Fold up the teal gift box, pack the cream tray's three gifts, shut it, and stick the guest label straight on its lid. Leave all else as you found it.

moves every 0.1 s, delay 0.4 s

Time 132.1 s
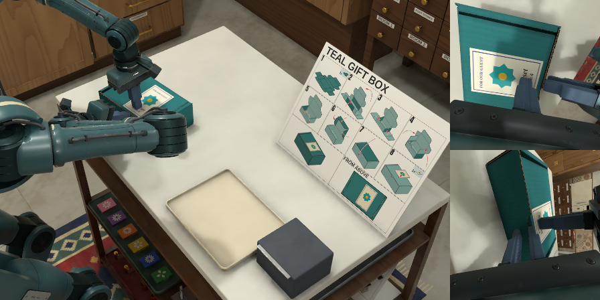C544 R429761546552546572531411534014e464710475 L436759553505600498427502431000e367681583

R537479483491500507540 L469476538500500500540
R539481482489500508540 L468482540500500501540
R539480476489500508536e498468438 L467483541500500501534e459493520
R536478470490500507500e492474436 L466484540e459493517
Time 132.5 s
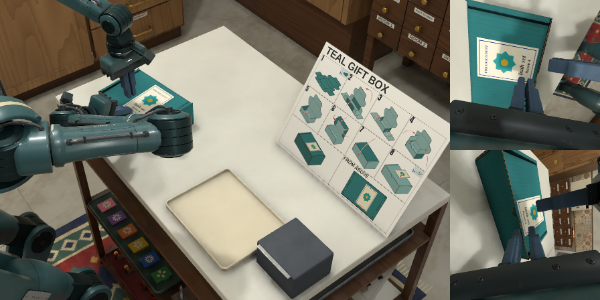C544 R435751540551551570534414538014e469698461 L429747559504600496427500432013e357673589

R531478462490501508500e486483435 L466483541e457495515
R525479459490500508500 L467484540e460498512
R515484464491500506500 L474487533e467499508
R508488471493500505500 L480491524e477500505
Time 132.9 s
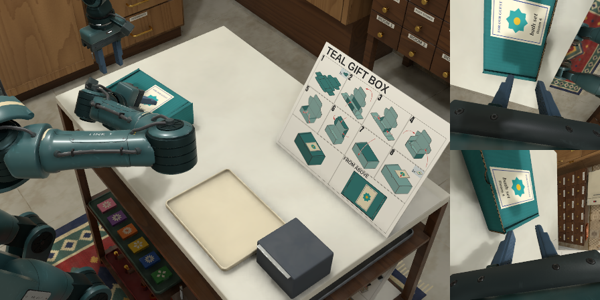C544 R451742531544566561543425550046e469685435 L416739575504600496427500431049e340670598

R502495483 L489495513e488499502
L497498505500500500500e496498500
R500501499
hold
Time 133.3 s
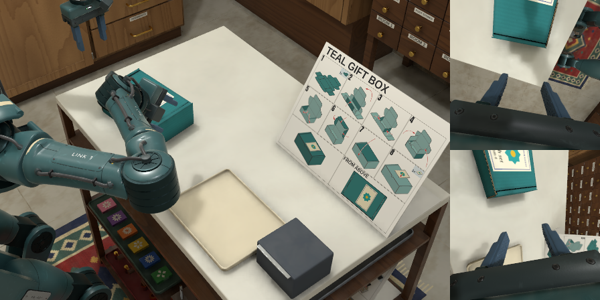C544 R460734515537577552549436559060e462684414 L403733591504600496427500431060e326669602

hold
hold
hold
hold
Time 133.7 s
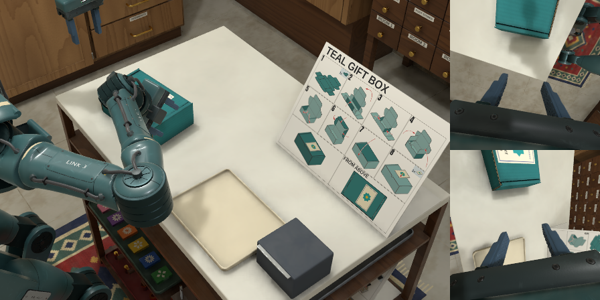C544 R460733512536579550550438560060e461685412 L401732593504600496427500432060e325669602

hold
hold
hold
hold
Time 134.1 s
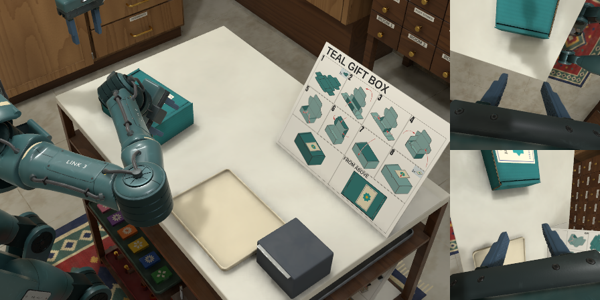C544 R460733512536579550550438560060e461685412 L401732593504600496427500431060e325669602

hold
hold
hold
hold
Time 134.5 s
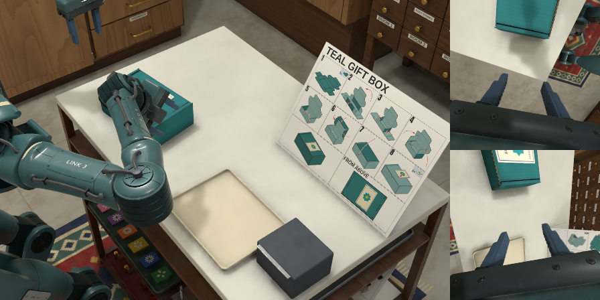C544 R460733512536579550551438560060e461685413 L401732593504600496427500431060e325669602

done
